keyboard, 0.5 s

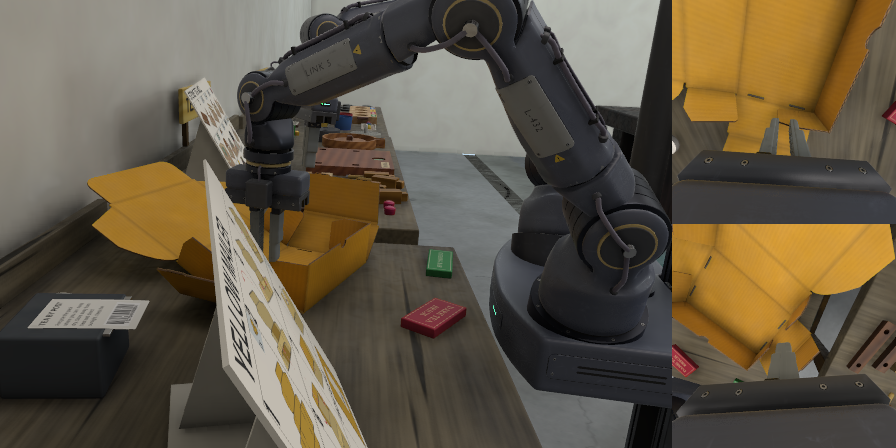R -40 221 1117, -7 100 -7, -36 4 93, 0. L -88 306 851, -1 100 1, 97 1 -25, 14. Base. Camera 394, 1 29 96, 100 -5 0

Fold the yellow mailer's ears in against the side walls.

R> a41 f8 w13 i3 q20 l1
